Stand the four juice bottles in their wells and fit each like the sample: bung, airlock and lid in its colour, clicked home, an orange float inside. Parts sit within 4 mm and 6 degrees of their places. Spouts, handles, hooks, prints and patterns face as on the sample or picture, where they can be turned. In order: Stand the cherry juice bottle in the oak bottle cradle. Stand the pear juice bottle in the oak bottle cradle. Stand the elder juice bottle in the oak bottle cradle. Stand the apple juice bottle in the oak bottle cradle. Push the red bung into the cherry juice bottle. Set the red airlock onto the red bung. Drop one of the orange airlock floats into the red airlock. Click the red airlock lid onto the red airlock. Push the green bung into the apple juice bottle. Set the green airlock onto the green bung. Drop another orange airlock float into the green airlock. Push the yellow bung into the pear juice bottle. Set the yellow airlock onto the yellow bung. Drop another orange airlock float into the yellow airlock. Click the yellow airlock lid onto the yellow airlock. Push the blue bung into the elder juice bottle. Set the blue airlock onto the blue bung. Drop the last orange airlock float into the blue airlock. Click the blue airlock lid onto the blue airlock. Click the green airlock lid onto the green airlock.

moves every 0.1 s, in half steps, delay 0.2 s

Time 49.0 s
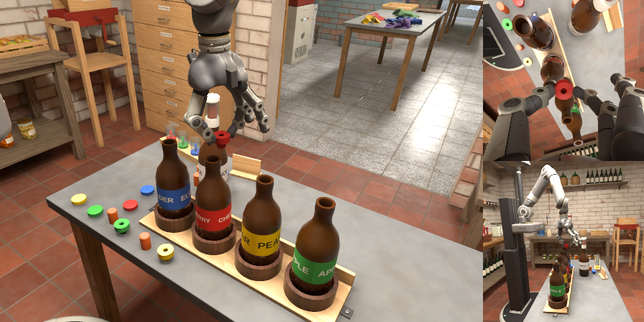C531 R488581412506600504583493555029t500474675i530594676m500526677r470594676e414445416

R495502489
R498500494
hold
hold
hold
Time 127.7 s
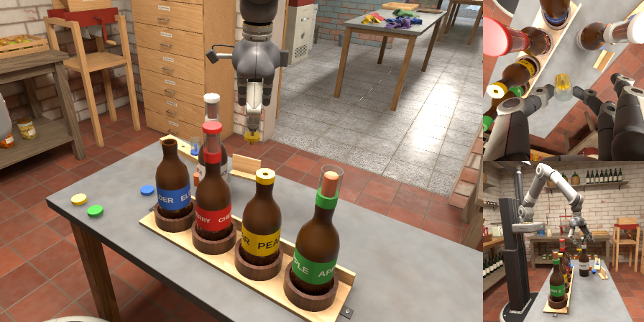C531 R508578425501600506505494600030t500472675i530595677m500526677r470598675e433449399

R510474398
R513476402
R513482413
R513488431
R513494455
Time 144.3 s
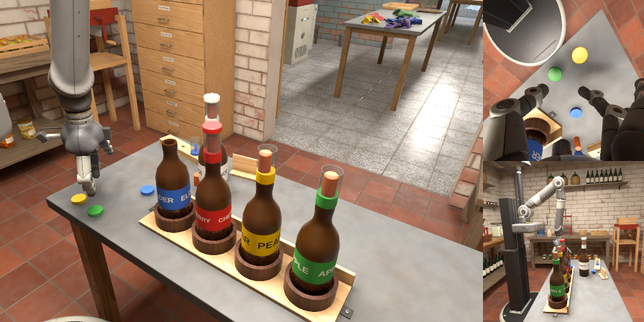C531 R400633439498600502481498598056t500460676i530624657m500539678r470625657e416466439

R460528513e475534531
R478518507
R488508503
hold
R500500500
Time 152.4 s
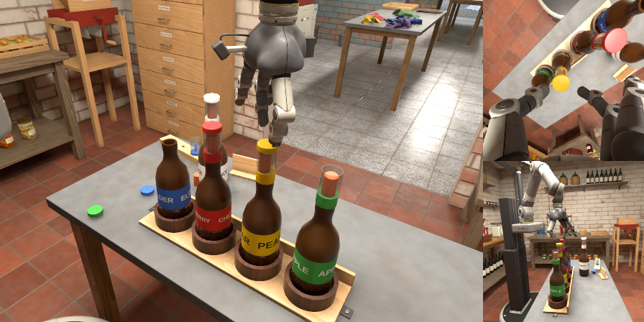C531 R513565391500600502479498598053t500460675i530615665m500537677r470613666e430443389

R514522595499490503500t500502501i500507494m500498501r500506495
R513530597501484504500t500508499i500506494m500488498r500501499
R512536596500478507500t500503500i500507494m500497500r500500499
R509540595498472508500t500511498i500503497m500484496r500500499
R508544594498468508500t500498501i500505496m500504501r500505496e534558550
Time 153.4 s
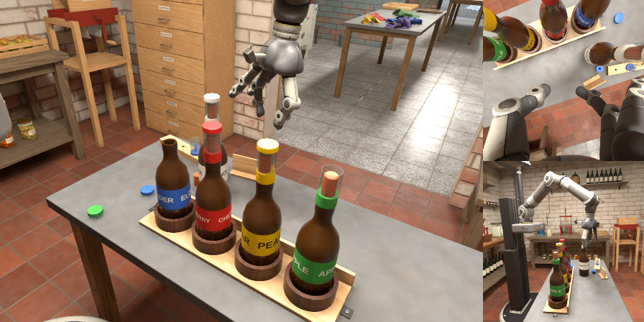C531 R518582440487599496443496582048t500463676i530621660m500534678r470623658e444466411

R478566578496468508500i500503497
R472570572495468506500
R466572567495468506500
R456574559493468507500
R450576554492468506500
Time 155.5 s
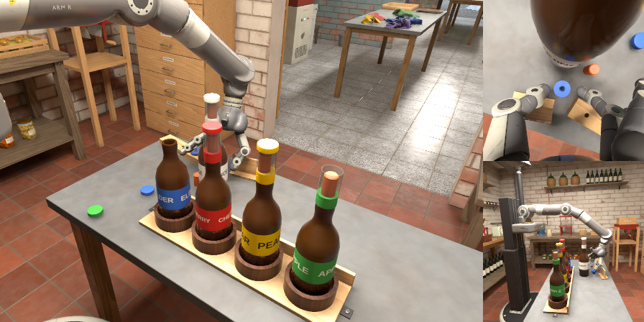C531 R488640478485593467403493523049t500462676i530625657m500535678r470625657e440521442

R500526500t500512500
R500514500t500508498i500498502m500488497r500498502
Rt500518494i500493506m500472489r500494505
Rt500529487m500456477r500493506
Rt500532486i500492506m500453475r500493506
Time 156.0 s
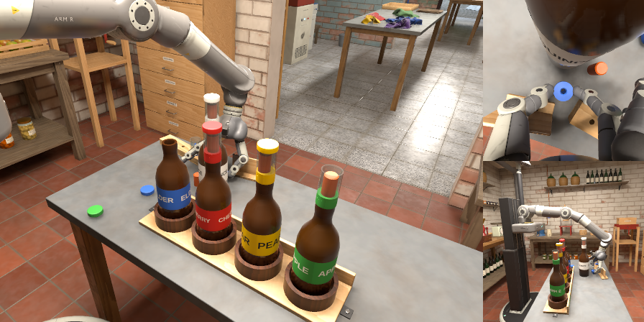C531 R488647478485593467403492523034t500470676i530625657m500528678r470625657e440528442

Rt500533485i500492506m500453474r500492506
R500498500t500532486i500492506r500492506
R500488500i500492505r500492506
R500476500i500492505r500492505
R494470502i500492505
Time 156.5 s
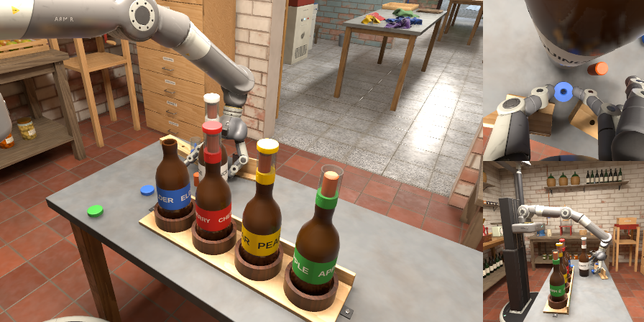C531 R488647478485593467403493523030t500473675i530613666m500526677r470613666e440528442

R485466506i500492505r500497502
R470448509i500492505r500495503
R454430510e473406514
R441418506r500498501e465394512
R433416502i500499500r500499500e460392505
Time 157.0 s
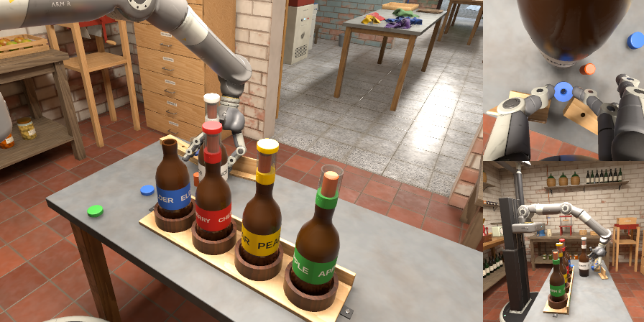C531 R485638479485593468403493523030t500473675i530601674m500526677r470606672e439516443

R429418493
R427418485r500498501
R426422473498502501500i500498501r500496502
R428426462498504501500
R435428448498510501500
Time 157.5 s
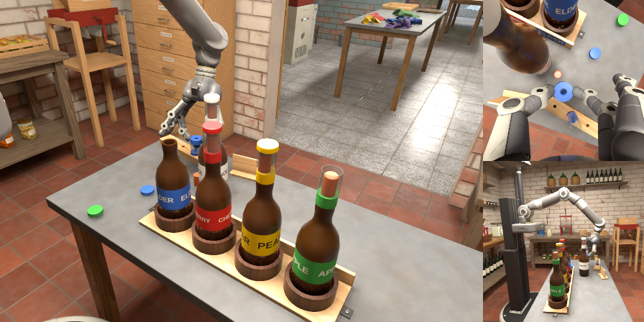C531 R466615478486594468403493523030t500473675i530598675m500526677r470602673e428485444

R446432435498518501500
R460436421499522503500i500499500m500452474r500498501
R476440412498524504500
R495444404497524502500
R510450401498522501500e488448440
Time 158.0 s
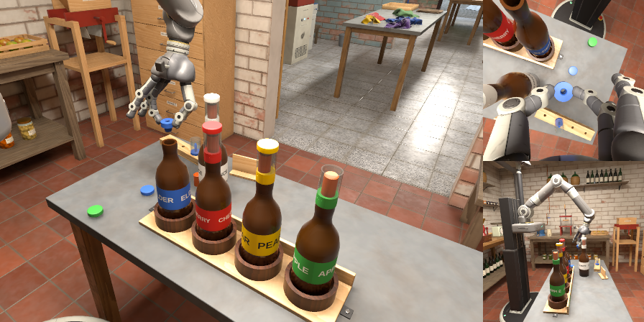C531 R450596463483594471406493534030t500473675i530596676m500526677r470598675e418459432

R525452403498514501500e492458445
R535456406
R540466417
R539478432
R528492456
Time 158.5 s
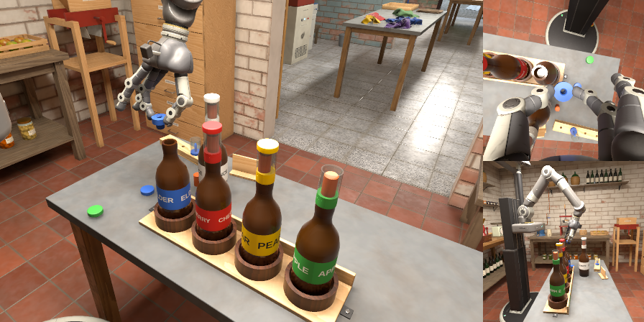C531 R453582437478594473412493548030t500473675i530595676m500526677r470597676e415444415

R519502478
R510504490
R505502497
hold
hold
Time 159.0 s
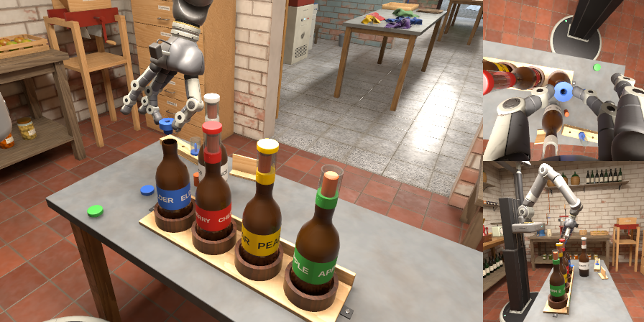C531 R459580426477594473412493548030t500473675i530595676m500526677r470597676e417443410

hold
R500512500
R498524501
R498530501
R500530500
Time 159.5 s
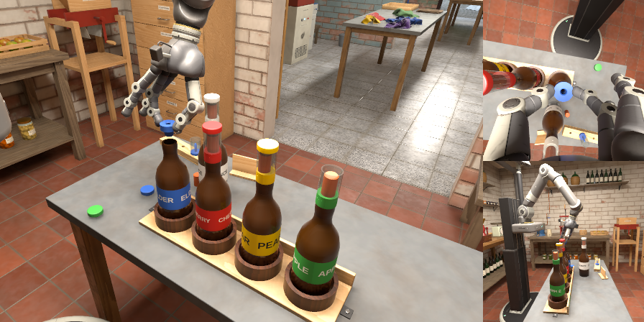C531 R459582426478593472412493548030t500473675i530595676m500526677r470597676e418444411

R499528498
R500526500
R500524500
R500522500
R500526500
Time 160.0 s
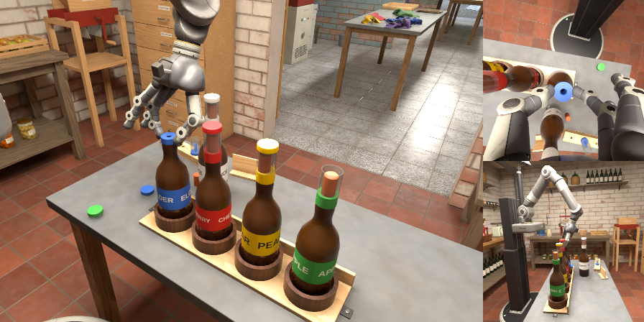C531 R459590426477593472413493548030t500473675i530595676m500526677r470597676e421448414

R500528500
R498526501
hold
R498522501
hold
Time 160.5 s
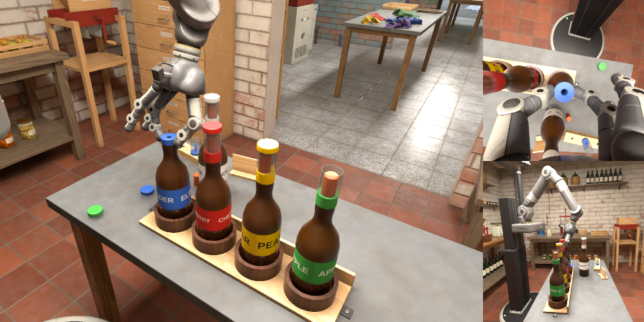C531 R460591426478594473413493548029t500474674i530595676m500526677r470597676e423449414

R498520501
R498514501
R498506501t500523491m500462483
R498500501t500508497m500486496
R498498501t500499500m500500501
Rt500498500m500502500
Rt500498500m500503500
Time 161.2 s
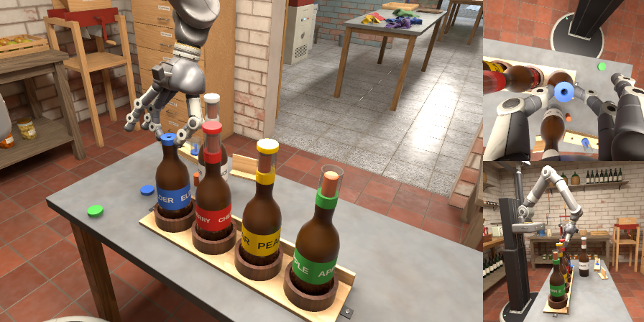C531 R460590426477593472413493548030t500473674i530595676m500527677r470597676e422448414

R500488500t500497500m500504500
R498474501t500491501i500514492m500509500r500514492
R498464504t500489501i500520489m500507500r500520488
R498460511502502499500t500493501i500522486r500520487
R495470532506504498500i500516488r500513490
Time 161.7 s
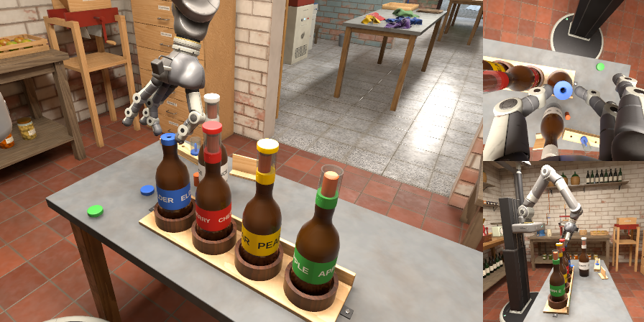C531 R459587426478593473412493548045t500466675i530601673m500534678r470603673e421447413

R488486554509506496500i500511492m500501500r500509492e481494508
R484506576513508491500r500507494
R481520588518512488500i500504497
R481532588521512485500
R482542587521512485500
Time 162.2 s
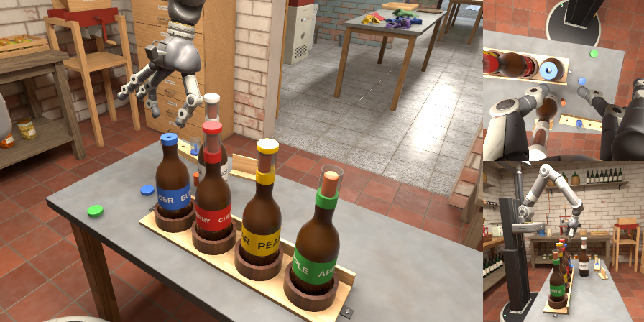C531 R457583440481597482415493552053t500461675i530623658m500537678r470623658e415443413

R482550587521514485500
R485556585521512485500
R492562581517508489500
R499564580510504493500
R508566579
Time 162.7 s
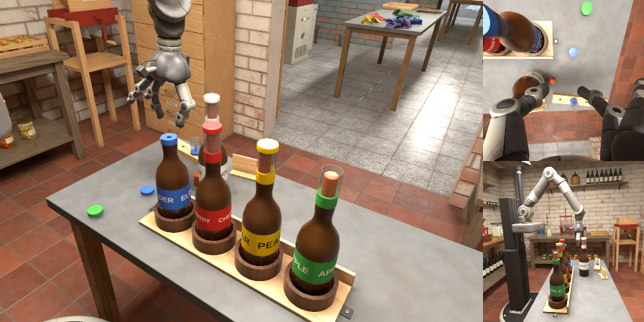C531 R452596464493600501421494560053t500461675i530625657m500537678r470624657e414447420

R515566579
R521562580
R524560581
R528558583e510580554
R531554581
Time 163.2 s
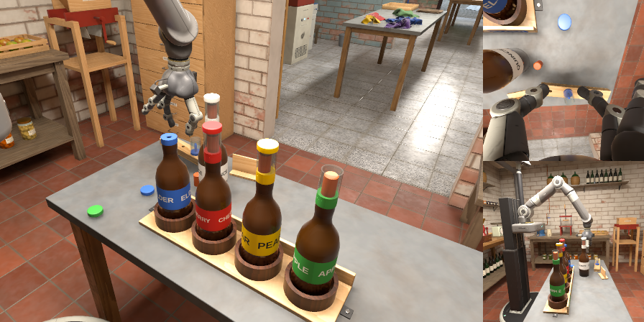C531 R456613487495600503421494561053t500461675i530625657m500537678r470624657e420465436

R527544571
R521536556
R516526538
R509516520
R504508509
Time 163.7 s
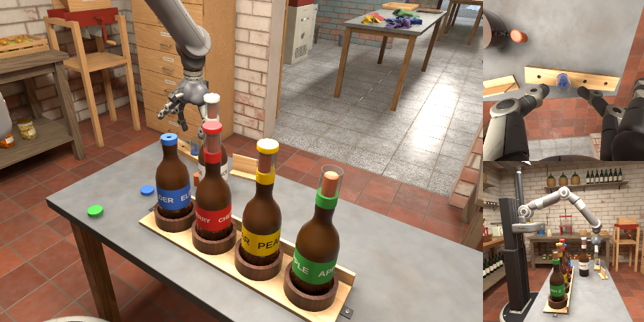C531 R462625506495600503421494561053t500461675i530625657m500537678r470624657e422486447

R502502506
R501502502
hold
hold
hold
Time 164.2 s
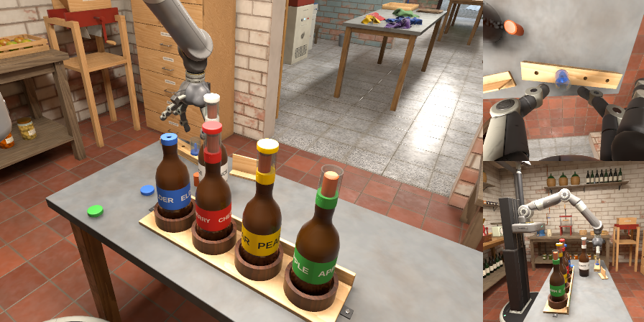C531 R463627508495600504421494561053t500461675i530625657m500537678r470624657e423490449

R500510500
R499522498t500503500m500497500
R499534498t500511500m500489500
R501536497
R501530497t500511500m500489500
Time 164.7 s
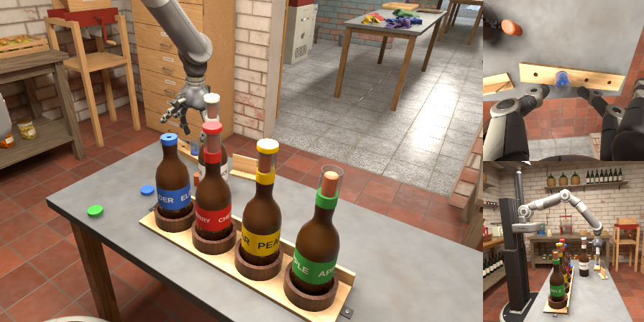C531 R463631508495600504421494561050t500462675i530625657m500536678r470624657e424491449

R500518500t500507498i500498502m500489497r500498502
R500508500t500517494i500494505m500472489r500493506
Rt500528487i500493506m500456477r500493506
Rt500531486i500492506m500454475r500492506
Rt500531486i500492506m500453475r500492506
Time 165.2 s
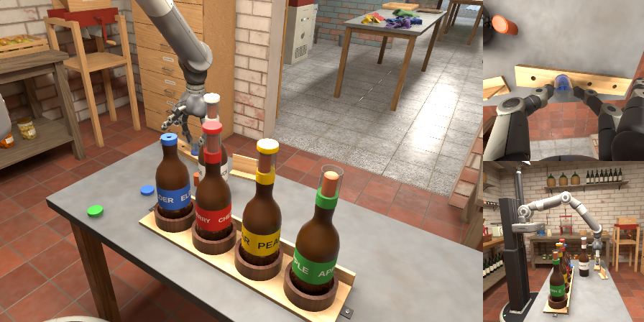C531 R463636507495600504421494561032t500471675i530623659m500526677r470622659e425496450

R499490498t500530487i500492506r500492506
R500476500i500492505r500492505
R500464500i500492505r500492505
R501460497i500492505r500492505
R498460489i500492505r500492505
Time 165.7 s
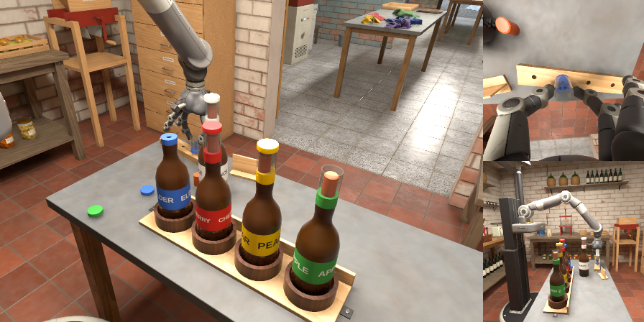C531 R463633507495600504421494561030t500473674i530609669m500526677r470609669e424494450

R493458478i500492504r500493504
R485450460
R479440444
R479434434498502501500i500496502r500498501e477418463
R479432427498504501500
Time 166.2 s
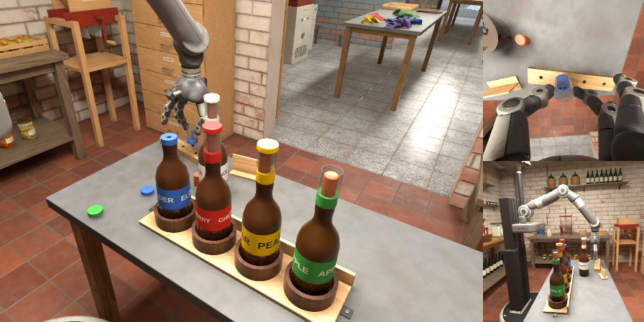C531 R461622502495600504421494561030t500473674i530599675m500526677r470599675e423481445

R480432424498504501500
R481432423498504501500
R486434423498504501500
R489434420498506501500
R494436420
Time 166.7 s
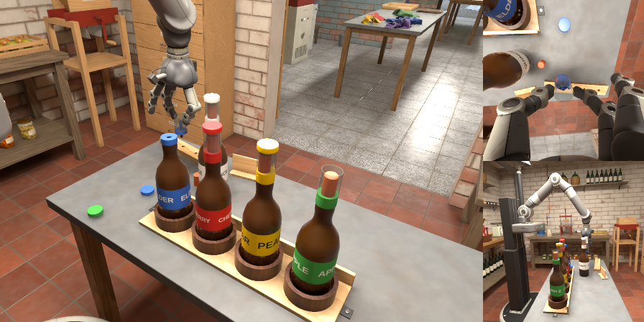C531 R455601480496600505423494564030t500473674i530595677m500526677r470598675e417458432

R497436417498504501500
R500438418
R504438417
R512442414
R516446414
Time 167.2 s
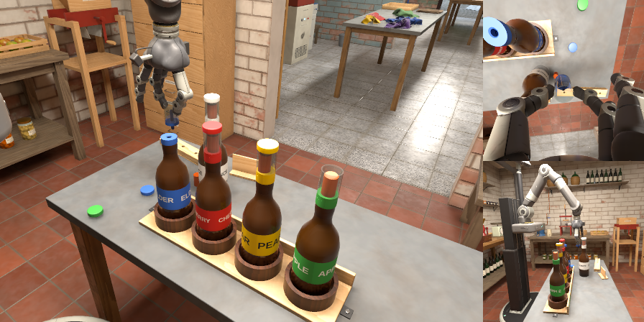C531 R454584458496600506426493566030t500473674i530595677m500526677r470598675e410441413

R519450412
R521456413
R516470421
R513484433
R506494455
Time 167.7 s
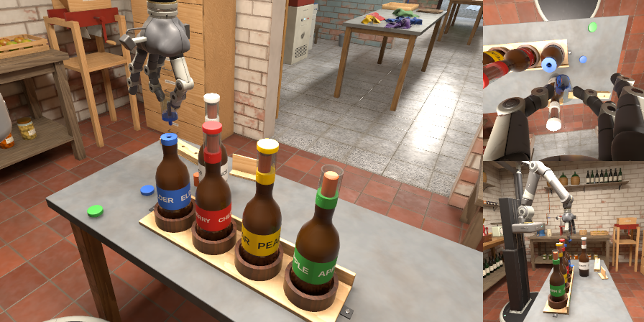C531 R458570434496600506426493566030t500473674i530595677m500526677r470598675e403431395

R500502476
R499504488497502499500
hold
hold
hold
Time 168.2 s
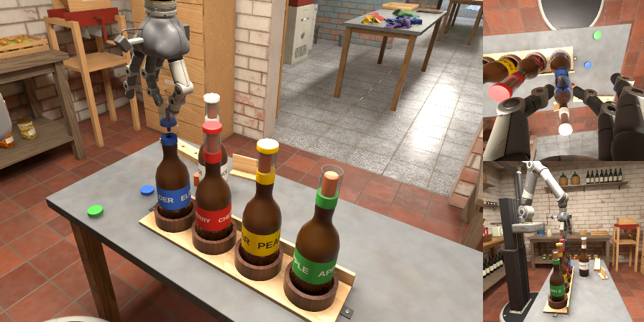C531 R459569425496600504426494567030t500473674i530595677m500526677r470598675e401430390

R502510499
R501520497
R499524498e511506517
R499526498
R500526500
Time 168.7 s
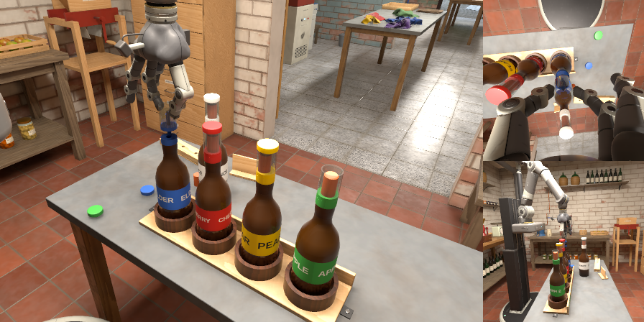C531 R459572425496600504426494567030t500473674i530595677m500526677r470598675e402430391

R500524500
R500524500
R500526500
R500532500
R501534502
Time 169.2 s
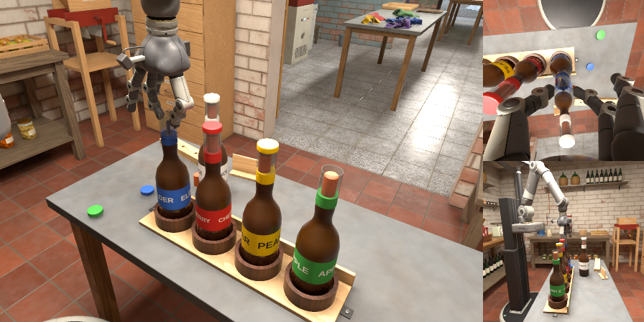C531 R459577425496600504426494567030t500473674i530595677m500526676r470598675e406432395

R501534502
hold
hold
R499518503
R499508503t500521493m500462485r500499500
R499502503t500507498m500486497
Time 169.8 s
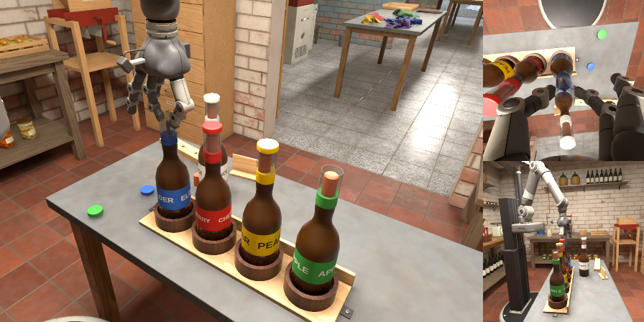C531 R459578424496600505426494567030t500475672i530595677m500528676r470598675e407432395

R499496503t500500499m500500501r500501500
Rt500499499m500502500r500501500
Rt500498499m500503499
R501488502t500497499m500503499
R501470502t500492501i500515492m500507500r500513492
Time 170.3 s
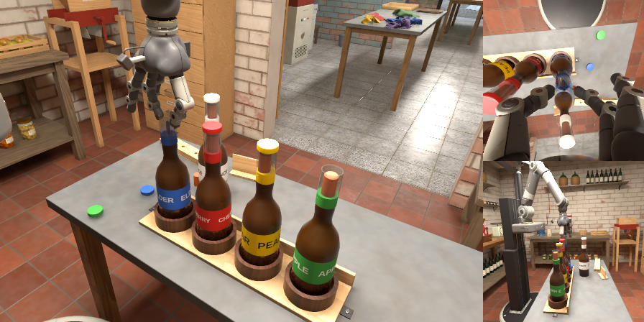C531 R459577425496600504426494567034t500472673i530595677m500530677r470598675e406432394

R501452502t500490502i500522487m500506501r500515491
R502444506t500492503i500522486r500516490
R508454519500504500500t500495502i500515489m500502501r500514490
R515474536502508499500i500510492r500511491
R520506554503514498500i500507495r500509493
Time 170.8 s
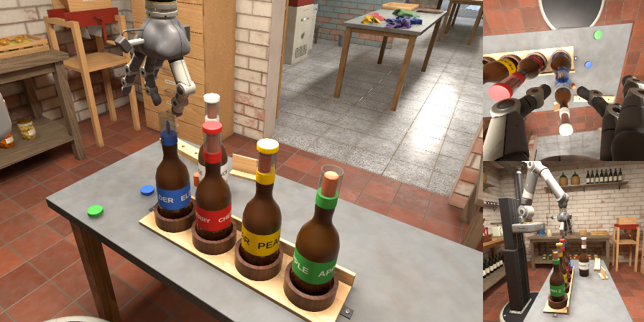C531 R459568425496600504426494567050t500463674i530613666m500536677r470612667e400429390

R521532566504520495500t500503500i500504496m500496500
R516554569505526494500t500504500m500495500r500503497
R507570568507532493500
R502580559508534490500t500504500i500503497m500496500
R496586551507532488500m500495499r500502498e517536568
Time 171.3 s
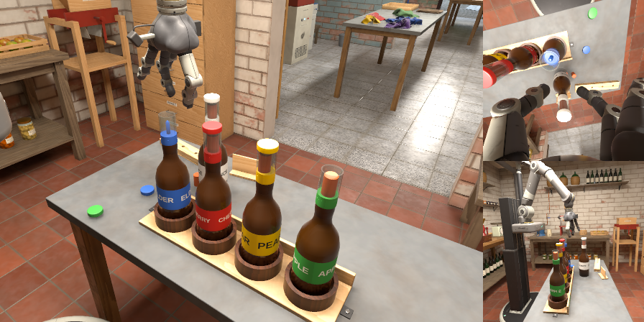C531 R464571440500600507438494578049t500463675i530622660m500535678r470623658e405433398

R492590544507532488500t500513497i500502498m500479494r500500499e514542573
R491592543507534488500t500504500i500505496m500494499r500503497
R492594537505534487500t500514496i500502499m500481494r500501499
R492594534504532488500t500495502i500505496m500511504r500505496
R494594533504532488500i500504496m500511503
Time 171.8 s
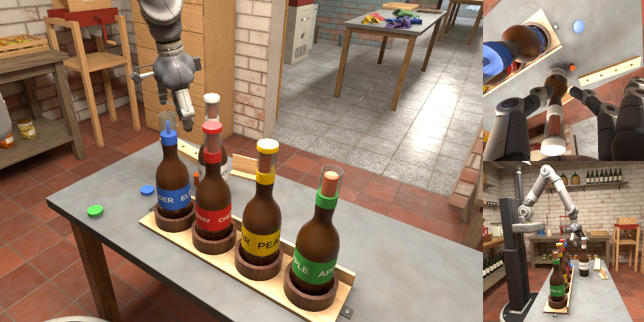C531 R464595455512599510465494594025t500472674i530619662m500520675r470618663e410444418

R501596533504534488500
R508596533502532489500t500496501r500504496
R515592533502528489500
R519582528500520490500r500503497
R518568519501512494500r500505496
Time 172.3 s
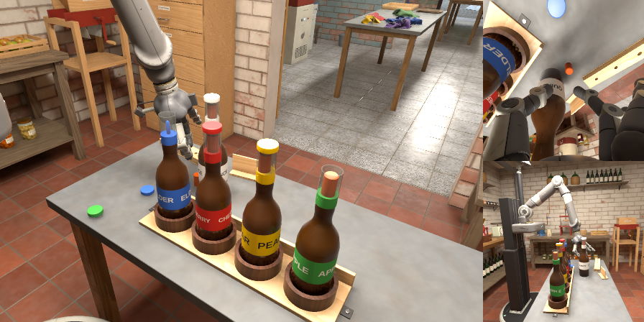C531 R464621464525597506496494600038t500468676i530624657m500529678r470622659e410464441

R512546511501506497500r500503497
R507528503r500503497
R501514502r500501499
R500506500
hold
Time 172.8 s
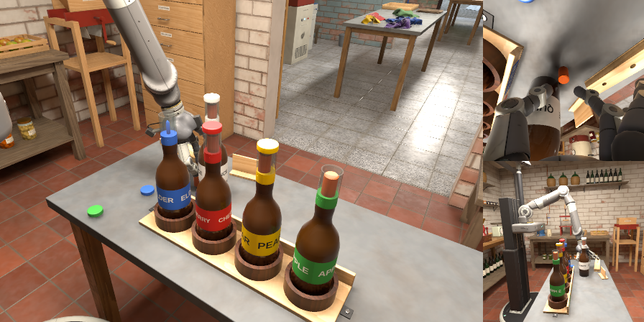C531 R468637469529596503507495600039t500468676i530625657m500530678r470624657e409481452

hold
R500500500
hold
R500502500t500504500m500496500
R500518500t500512500m500489500
R501534502t500503499i500499501m500496499r500499501
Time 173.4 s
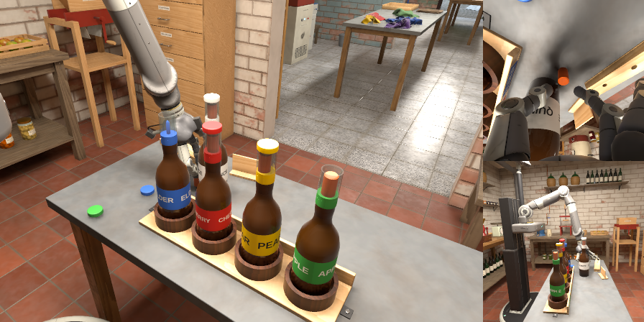C531 R468638469530595504506494600039t500468676i530625657m500530678r470625657e410482452

R501534502t500502500i500500501m500498500
R500526500t500505500m500496500
R500514500t500504500m500497501
Rt500505500m500496500
Rt500501499m500498499
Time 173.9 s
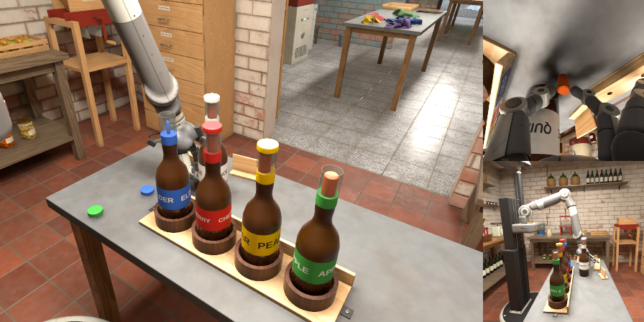C531 R468645469530595503506495600024t500475676i530625657m500522678r470624657e412487454

R500498500t500504498i500499501m500492497r500497503
R500488500t500507497i500494505m500488495r500493506
R499478498i500491508m500488496r500493506
R495470496t500508498i500491507m500488496r500492506
R489462495i500492506r500492506
R481442494i500494504r500492506
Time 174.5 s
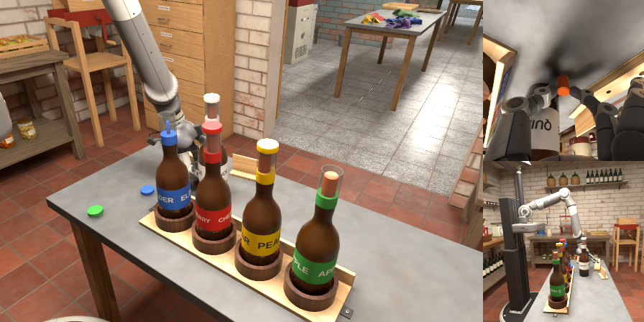C531 R468643469530595504506494600020t500477675i530619662m500520677r470619662e412486453

R476422490i500497502r500492505
R475406485r500493505
R476398480
R480394477500498500500r500495503e434420460
R482394474r500501499e432424457
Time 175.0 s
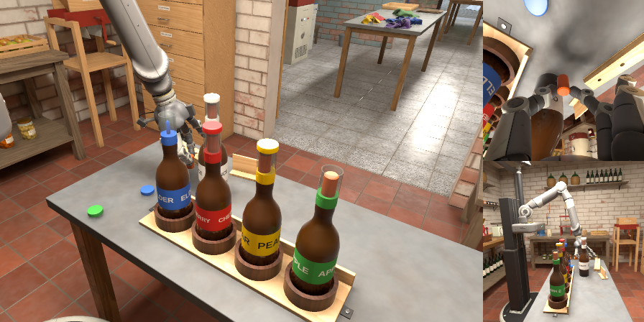C531 R463625467530595504506494600020t500477675i530605672m500520677r470607670e403469448

R486394469497498499500e436428449
R491396465r500499500e441432441
R495398457e444438436
R498400451498498501500r500495502e450442430
R500406444r500495502
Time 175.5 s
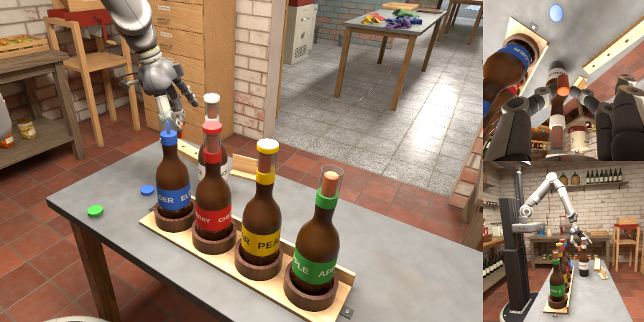C531 R458595459530595505504494600020t500478675i530605672m500520677r470606671e387448433

R504410434r500495502
R504420425497500499500r500494503
R504432417
R504450417
R505468426497500499500
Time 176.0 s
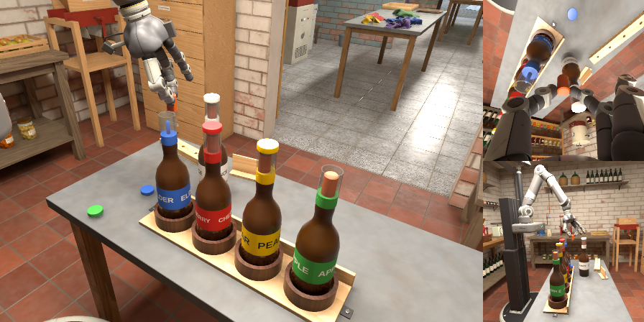C531 R458570442529595506502493600020t500478675i530605672m500520677r470598675e377432409

R503486447
R501498470
R501502487
R501500494
hold
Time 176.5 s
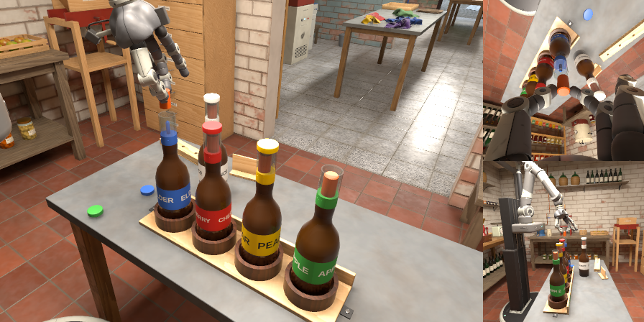C531 R458562425529595505502494600020t500478675i530605672m500520677r470595676e376426390

R502500499500500500500
hold
hold
R500510500
R500522500
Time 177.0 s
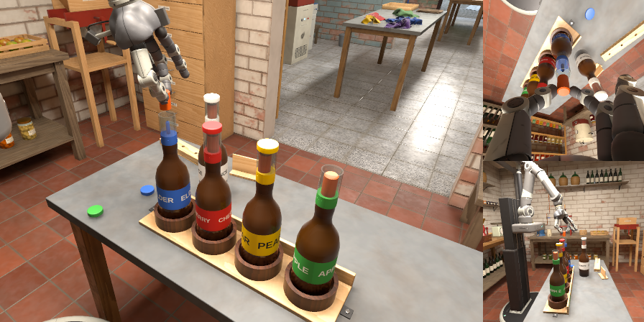C531 R458563425530595505502494600020t500478675i530605672m500520677r470595676e376426390

R499530503
R499532506
R499528503
R500518500t500505498i500502499m500491497
R500508500t500502499i500501500m500497499
